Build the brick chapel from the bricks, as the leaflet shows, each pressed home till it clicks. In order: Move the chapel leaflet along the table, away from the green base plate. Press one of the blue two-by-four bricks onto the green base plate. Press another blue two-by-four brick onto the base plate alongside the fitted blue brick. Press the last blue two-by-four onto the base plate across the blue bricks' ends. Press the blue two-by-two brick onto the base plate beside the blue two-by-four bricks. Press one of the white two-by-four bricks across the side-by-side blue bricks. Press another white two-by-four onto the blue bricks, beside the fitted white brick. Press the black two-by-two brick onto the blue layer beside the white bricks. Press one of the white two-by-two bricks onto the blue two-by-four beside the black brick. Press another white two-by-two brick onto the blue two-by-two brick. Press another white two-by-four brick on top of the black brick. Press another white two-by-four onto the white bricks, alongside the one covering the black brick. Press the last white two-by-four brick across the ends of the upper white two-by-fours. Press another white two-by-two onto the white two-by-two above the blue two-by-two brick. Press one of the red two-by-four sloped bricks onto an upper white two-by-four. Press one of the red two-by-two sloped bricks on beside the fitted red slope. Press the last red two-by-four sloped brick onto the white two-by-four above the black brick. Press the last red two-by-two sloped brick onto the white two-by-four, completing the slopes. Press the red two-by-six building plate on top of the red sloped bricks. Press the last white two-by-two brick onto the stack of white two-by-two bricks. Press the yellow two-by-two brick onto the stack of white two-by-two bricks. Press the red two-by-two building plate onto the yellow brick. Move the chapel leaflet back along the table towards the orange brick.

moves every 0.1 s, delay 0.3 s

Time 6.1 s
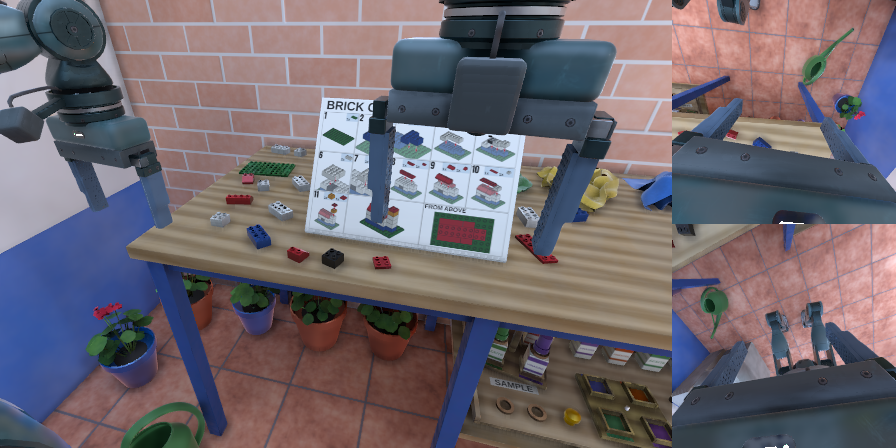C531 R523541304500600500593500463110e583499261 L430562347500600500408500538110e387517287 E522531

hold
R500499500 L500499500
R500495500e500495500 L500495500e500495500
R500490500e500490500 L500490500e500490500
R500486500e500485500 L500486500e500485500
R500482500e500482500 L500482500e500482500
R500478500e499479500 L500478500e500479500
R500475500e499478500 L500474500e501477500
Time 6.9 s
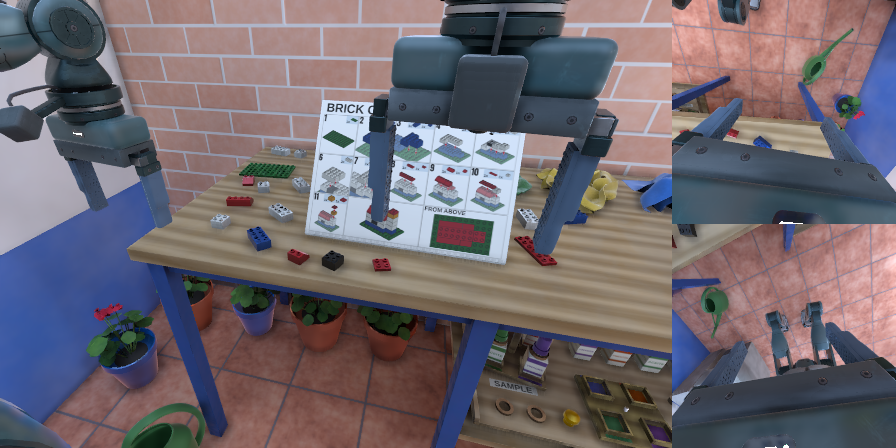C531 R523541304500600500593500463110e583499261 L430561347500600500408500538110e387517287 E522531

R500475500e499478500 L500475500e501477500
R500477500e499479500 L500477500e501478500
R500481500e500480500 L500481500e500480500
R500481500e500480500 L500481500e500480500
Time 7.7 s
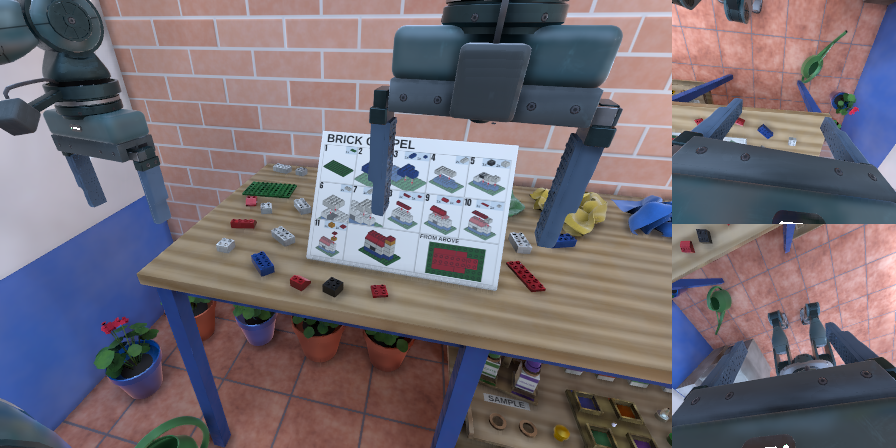C531 R523539304500600500593500463110e583497261 L430560347500600500408500538110e387515287 E522531

R500480500e500480500 L500480500e500480500
R500479500e500480500 L500479500e500480500
R500480500e500480500 L500480500e500480500
R500482500e500480500 L500481500e500481500
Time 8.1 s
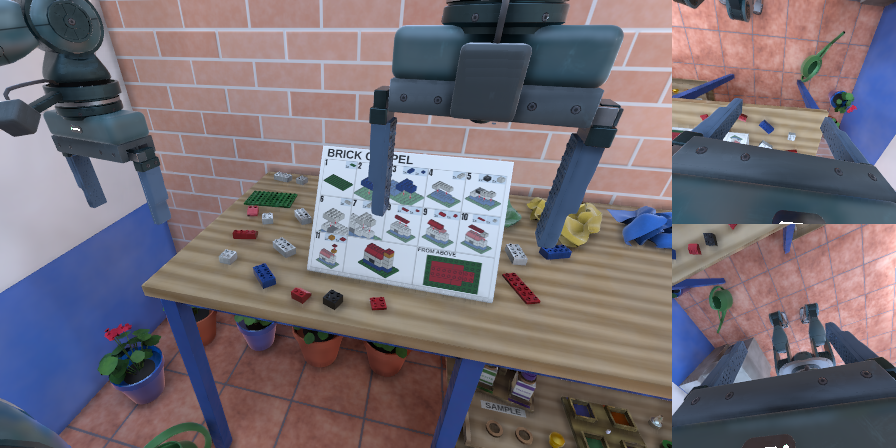C531 R523539304500600500593500463110e583498261 L430560347500600500408500538110e387516287 E522531

R500481500e500480500 L500481500e500481500
R500479500e500480500 L500480500e500480500
R500479500e500480500 L500480500e500479500
R500481500e500480501 L500480500e500480500
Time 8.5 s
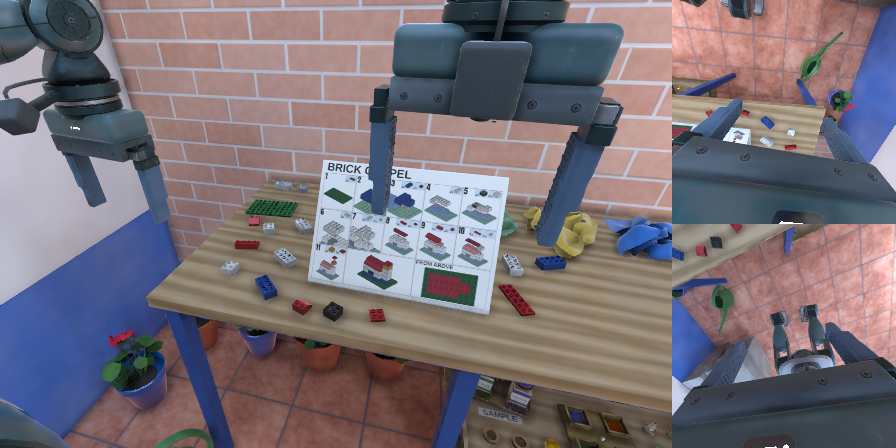C531 R523539304500600500593500463110e583497261 L430560347500600500408500538110e387515287 E522531

R500481500e500480500 L500480500e500480500
R500482500e500481500 L500481500e500481500
R500481500e500481500 L500481500e500481500
R500480500e500480500 L500481500e500481500
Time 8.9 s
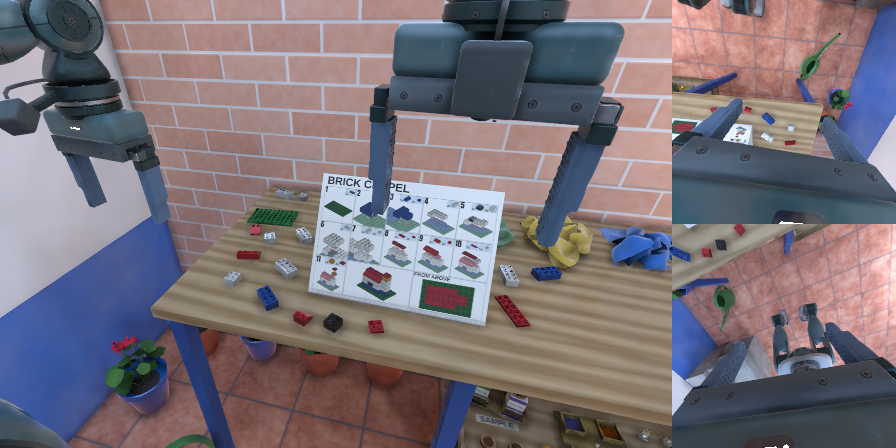C531 R523539304500600500593500463110e583497261 L430560347500600500408500538110e387515287 E522531

R500480500e500480500 L500481500e500481500
R500483500e501481501 L500483500e499482500
R500487500e502482501 L500487500e499483501
R500492500e501488501 L500492500e499489500
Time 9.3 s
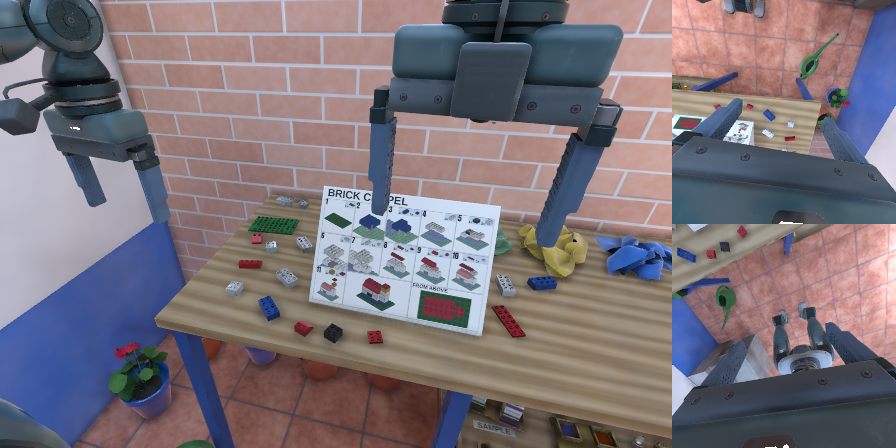C531 R523539304500600500593500463110e583498261 L430560347500600500408500538110e387516287 E522531

hold
hold
hold
B505499495
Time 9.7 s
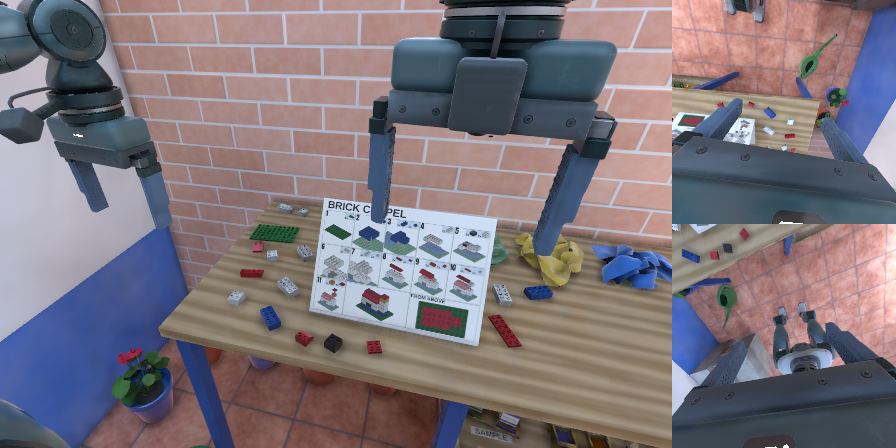C531 R523541304500600500593500463110e584499261 L430562347500600500408500538110e387517287 E522531

B515497485
B527495473
B538493463
B546491454
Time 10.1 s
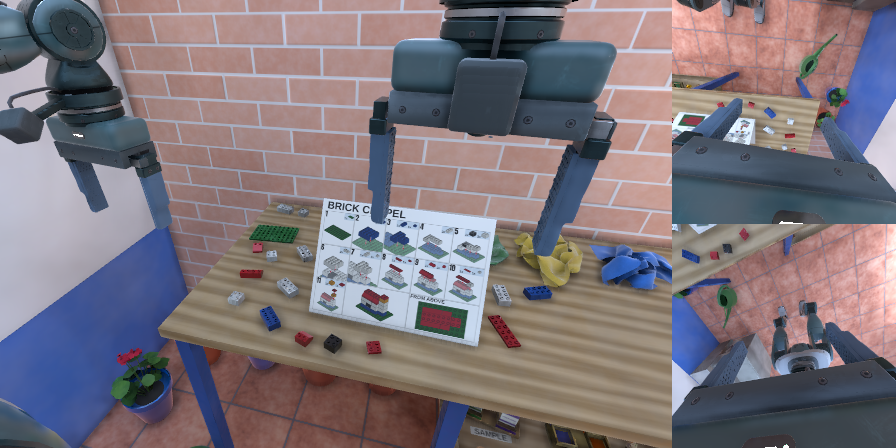C531 R523541304500600500593500463110e585499262 L431562347500600500408500538110e389517289 E522531

B553489446
L501499500 B559487440
B563486437
B563486436
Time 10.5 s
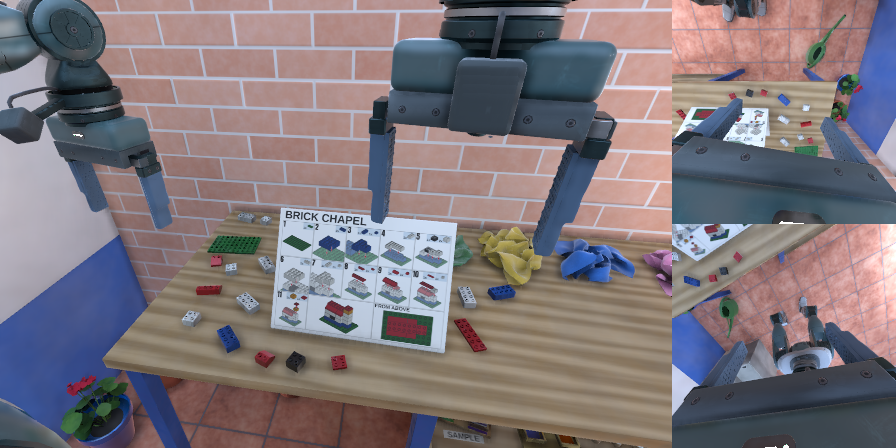C531 R523541304500600500593500463110e586499262 L431562347500600500408500538110e391517292 E522531

B562486437
B559486440
B554488445
B547490452
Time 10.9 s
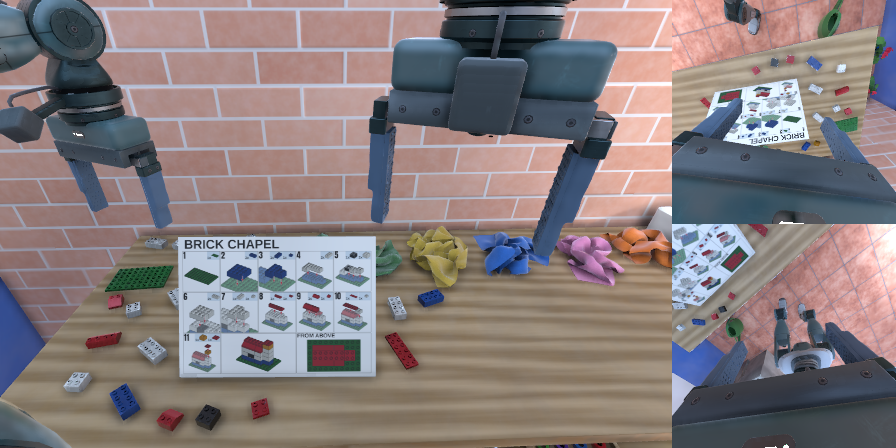C531 R523541304500600500593500463110e586499262 L430562347500600500408500538110e391517292 E522531

B539492460
B529494470
B519497481
hold
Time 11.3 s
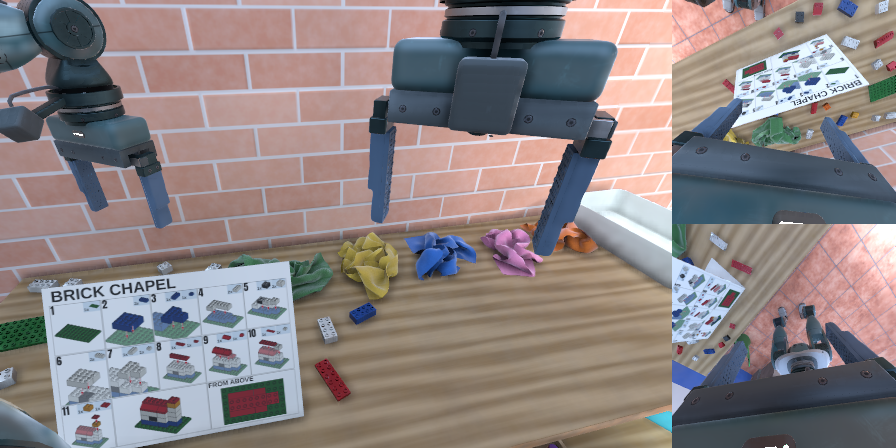C531 R523541304500600500593500463110e585499261 L430562347499600500408500538110e389517289 E522531

hold
hold
hold
hold
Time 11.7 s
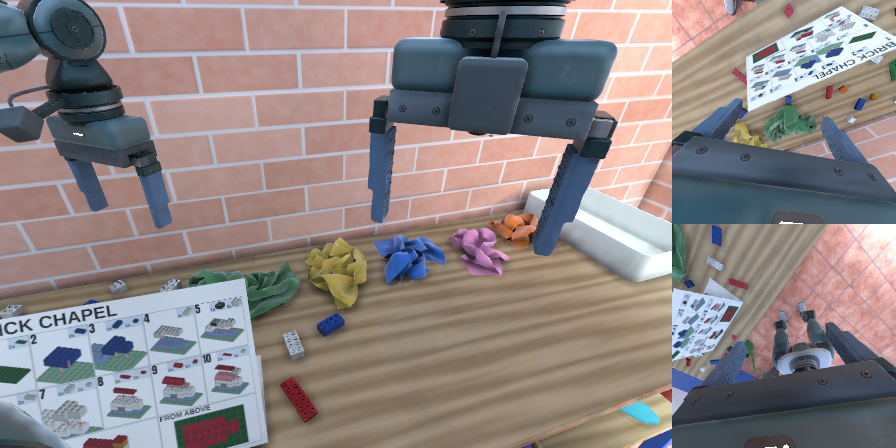C531 R523541304500600500593500463110e583499261 L430562347499600500408499538110e386517286 E522531

hold
hold
hold
R515502493 L494508502501505495460
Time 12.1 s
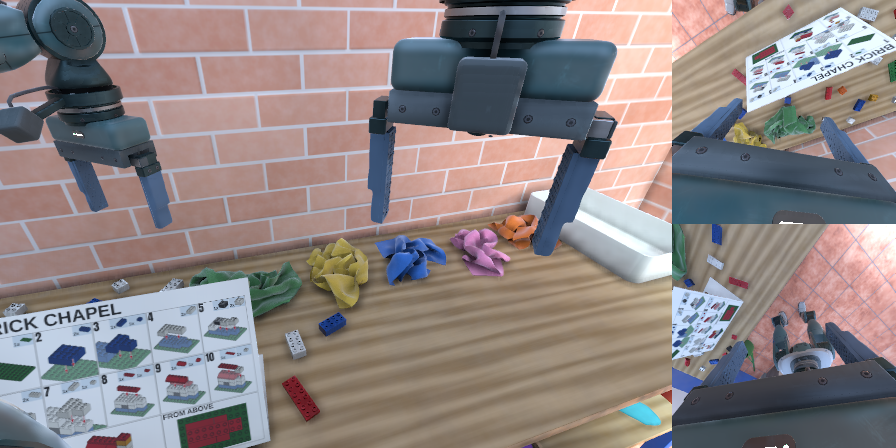C531 R523541304500600500593500463110e583499261 L430562347500600500408500538110e387517287 E522531

R531505486 L488517505503511491460
R541506480 L486521505503513489460
R546507477e541508472 L486520505502513488460
R549507477e540510468 L487520505502513488460
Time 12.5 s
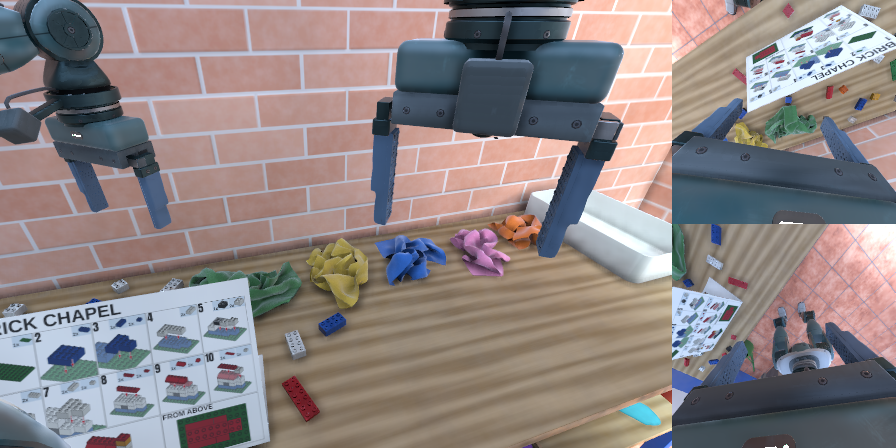C531 R528542302500600500593500463110e590500258 L429564347505600501410504543101e383525286 E522531

R549507476e539514466 L488521505501514488460e500571510
R549508476e536517465 L487522504500514488464e505557508
R550508477e533519464 L486522503499514488500e504534501
R549507477e530521463 L486521502499513489500e501516497
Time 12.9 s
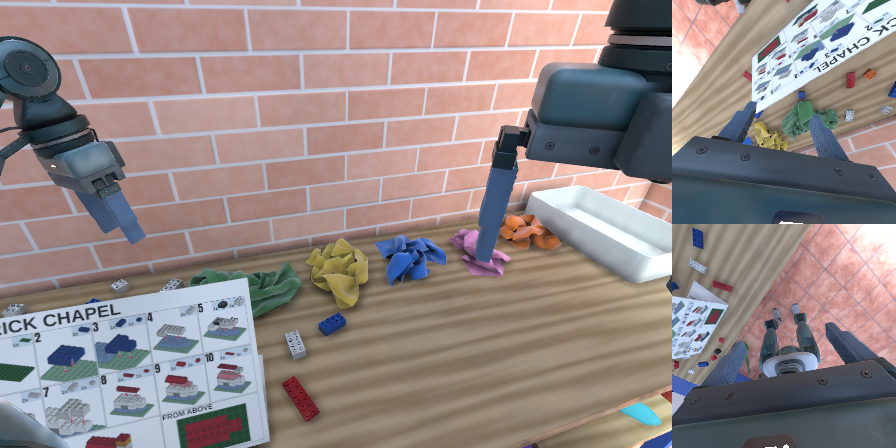C531 R545544294500600500593500463110e604503249 L423571350521598502420516558070e379544286 E522531

R549507476e527523462 L486519503498513489500e499502497
R549508476e523525461 L486519503497514489500e498487498
R547508477e519525463 L486518503497513489500e496470499
R538506482e513520470 L487515501497510491500e497457500
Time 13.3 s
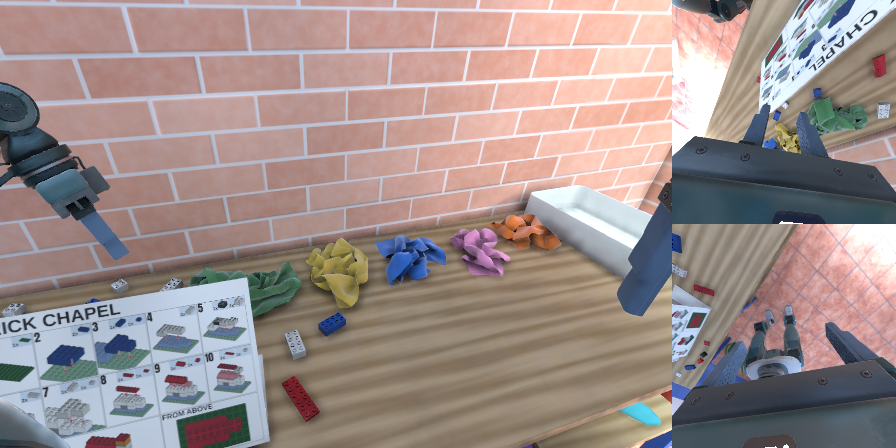C531 R569548282500600500593501463110e622514228 L417582352540591494441531575034e380562288 E522531

R529504486 L490512502498508493500e503452506
R524503489 L494511503498508494500
R522503490 L494511503498508494500
R520503491 L495514502498508494500
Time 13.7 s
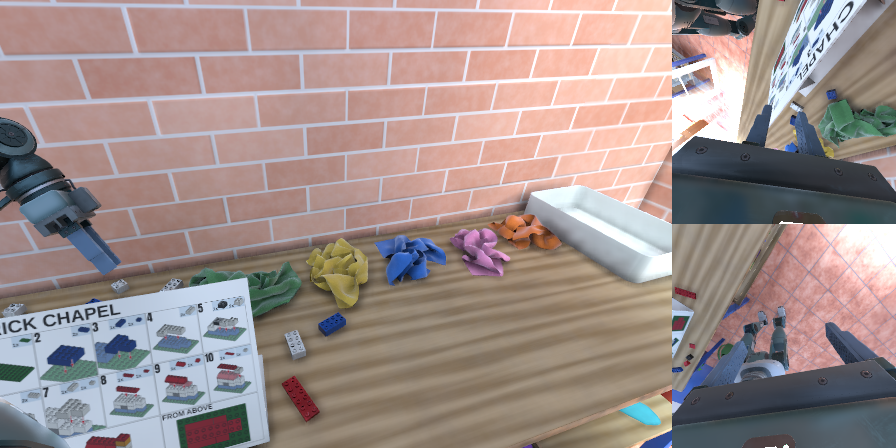C531 R586551274499600500593501463110e627522217 L412589352551584482459542581034e379550287 E522531

R516502493 L497514500498507495500
R508501496 L499509500
L500503500
L500500500500500500500
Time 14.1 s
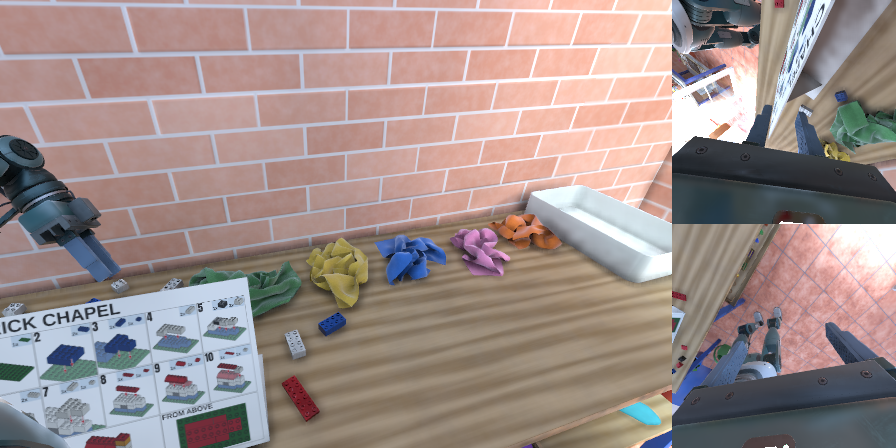C531 R596552269500600500593500463110e629527209 L409594353556578473473548583034e384537294 E522531

hold
hold
hold
L499499499
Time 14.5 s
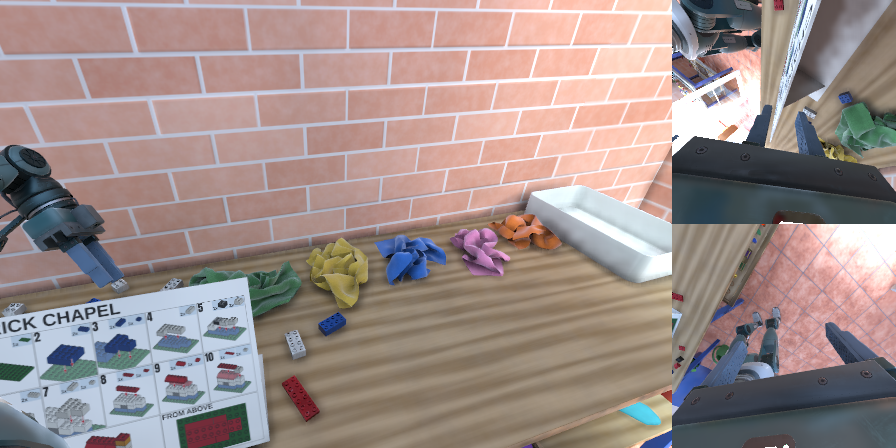C531 R598552268500600500593500463110e630529208 L409596353557576470477550584034e386537297 E522531

L497499499500499500500
L495499499
L493498498500499500500e498499495
L492497498501498501500e497497496
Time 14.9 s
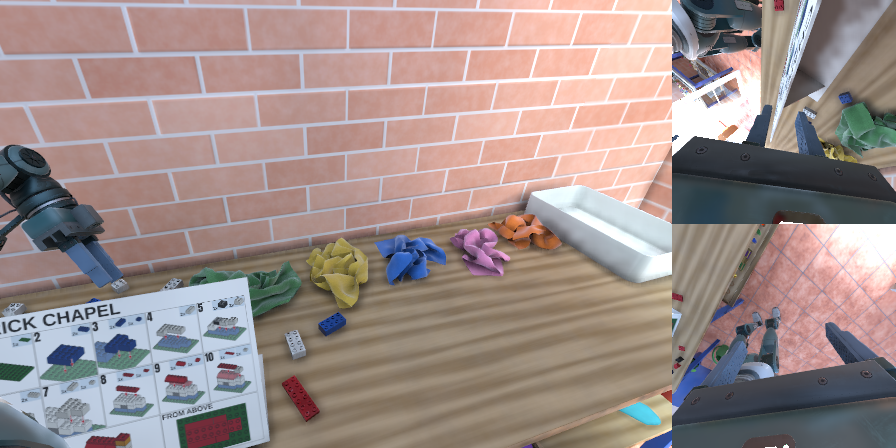C531 R598552268500600500593500463110e630529208 L409596353557576470477550583034e385537296 E522531

L491496497501498501500e496498492
L490496496500497500500e495502492
L489497496500497500500e495503492
L488498495500497500500e494505492
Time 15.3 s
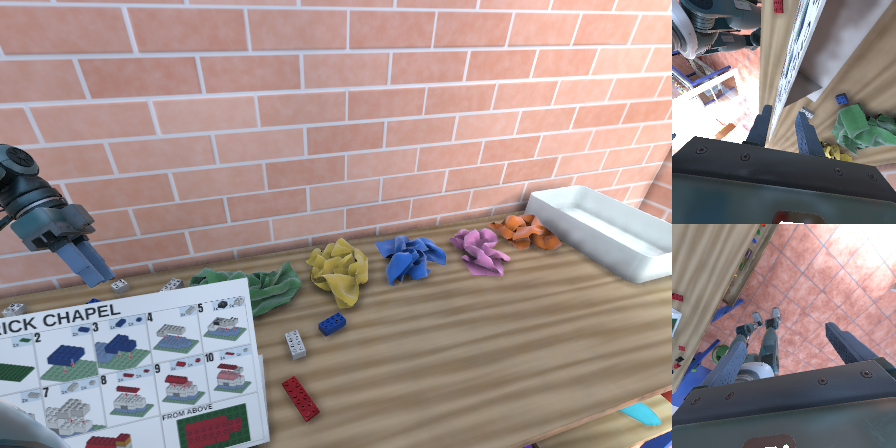C531 R598553268500600500593500463110e630529208 L406595352557577472475549583034e385537295 E522531

L488498495500497500500e494507492
L489499494500497499500e494507492
L490500494500498499500
L492502495500498499500
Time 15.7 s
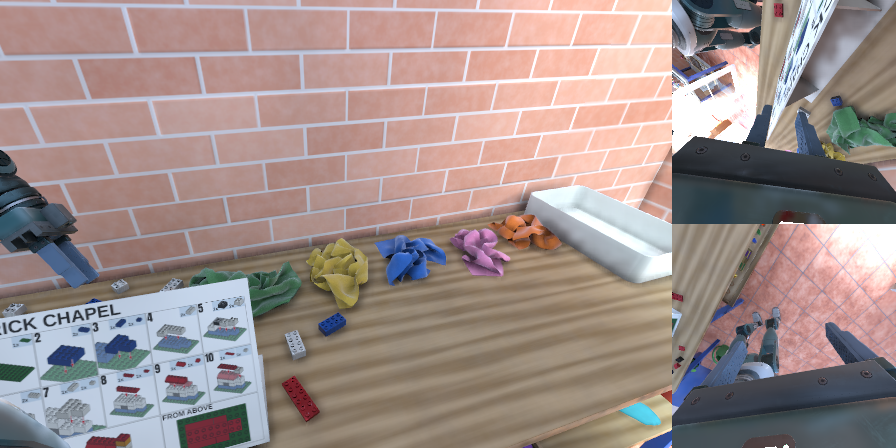C531 R598553268500600500593500463110e630529208 L401594350559577475471549582034e382539292 E522531

L494503495499498499500e496511494
L495503495499498499500e496511494
L497504497499499498500e498512497
L500504498e498512499
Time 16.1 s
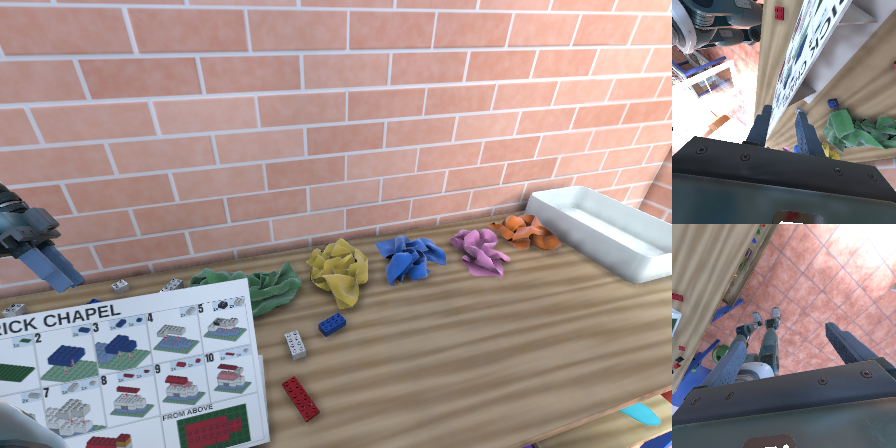C531 R598553268500600500593500463110e630529208 L397594348561576477469549581034e380542288 E522531

L502504499499500499500e498512500
L504504501499500499500
L506504502499501498500
L508502503499502498500e502512505
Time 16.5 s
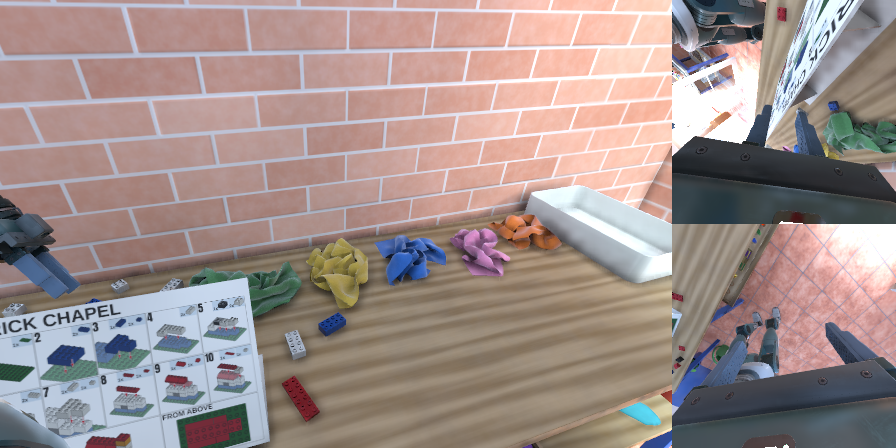C531 R598553268500600500593500463110e630529208 L396596347562575477469551580034e379547287 E522531

L509501505499502499500e503510506
L509500506499503500500e504508508
L510499506500503500500e504507509
L510497507500503501500e504504508
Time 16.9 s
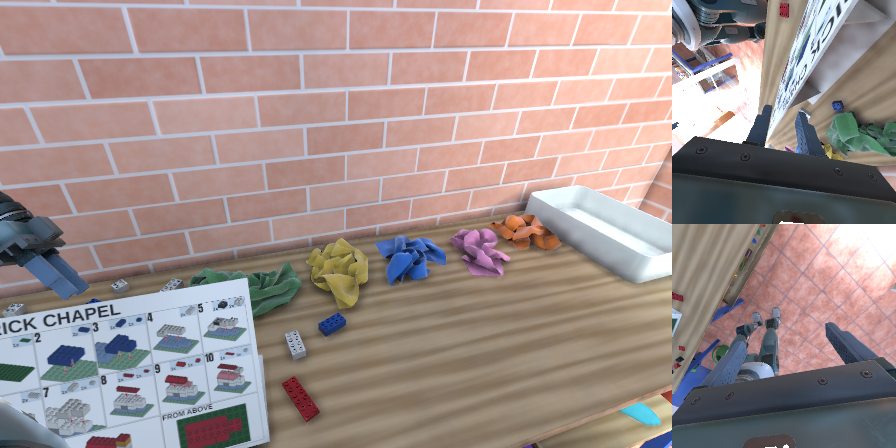C531 R598553268500600500593500463110e630529208 L399597348564573475471553580034e379552288 E522531

L510497507500503501500e505502509
L510495507501503501500e504500509
L509495507501503501500
L507495506501503501500
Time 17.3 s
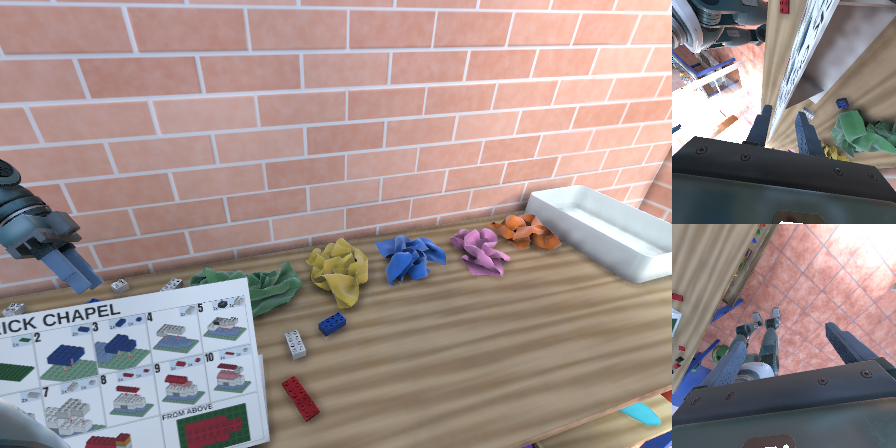C531 R598552268500600500593500463110e630529208 L403596351562573471474553581034e381555292 E522531

L507495506500502501500
L506495505500502502500e503496506
L505495504e503495504
L503495503501501501500
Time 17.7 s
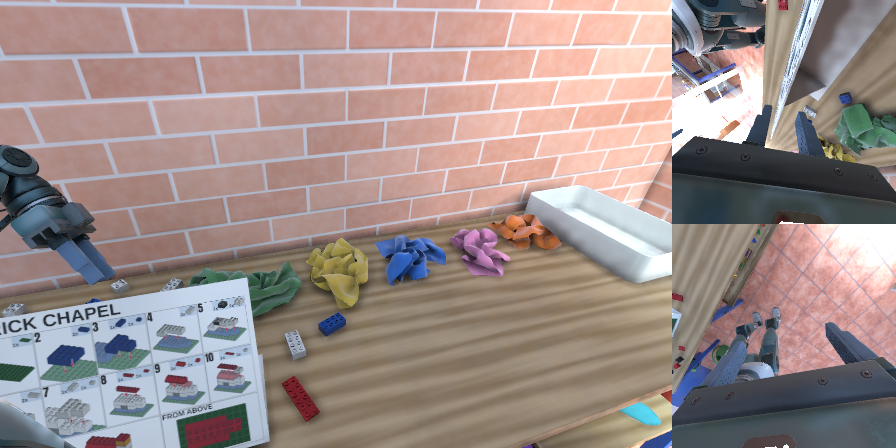C531 R598553268500600500593500463110e630529208 L407594354559575469477552582034e384556296 E522531

L502498502
L501499501
hold
hold
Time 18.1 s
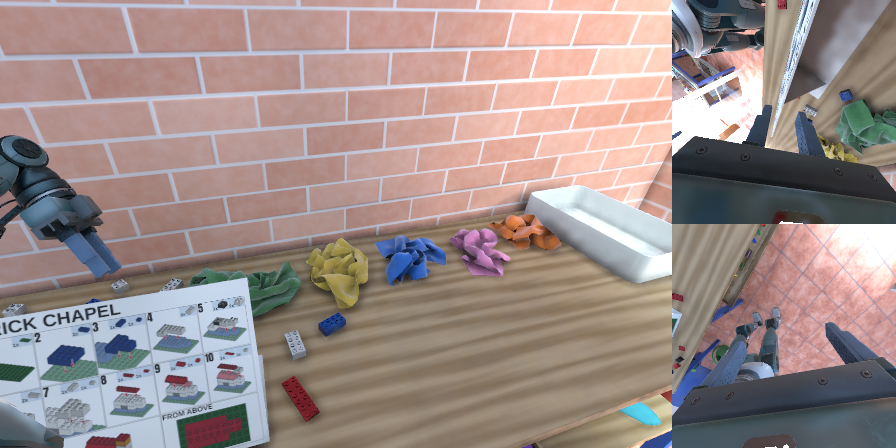C531 R598553268500600500593500463110e630529208 L409592355557576469478551583034e385555298 E522531

L502513493500501500500
L504527486501501500500
L504535480
L504537479
L504531483
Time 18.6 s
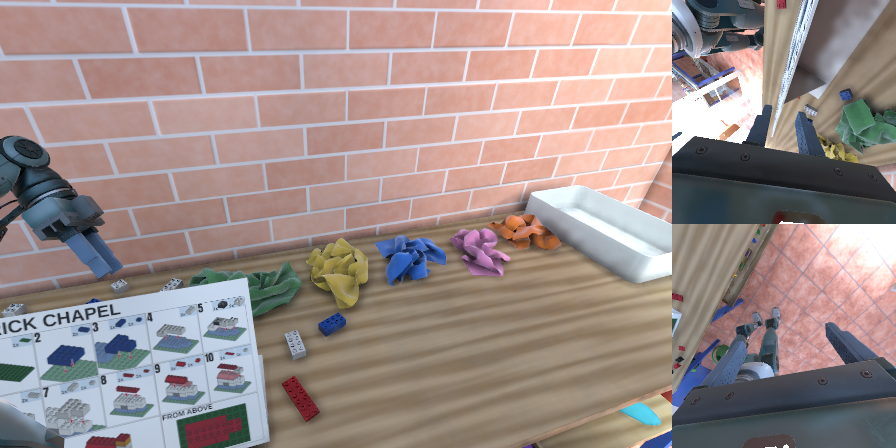C531 R598553268500600500593500463110e630529208 L409596353557576468479551584034e383554294 E522531

L503521489
L501511494
hold
hold
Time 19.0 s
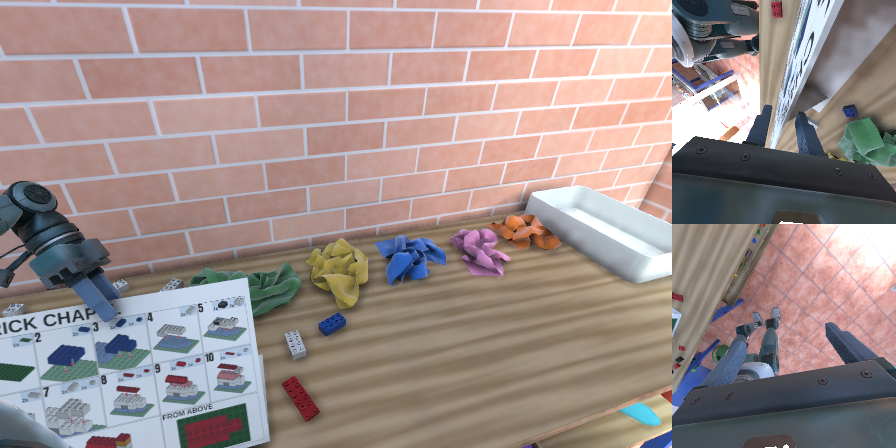C531 R598553268500600500593500463110e630529208 L411609346557576469479550584034e380553289 E522531

L500500500500500501466
hold
hold
hold
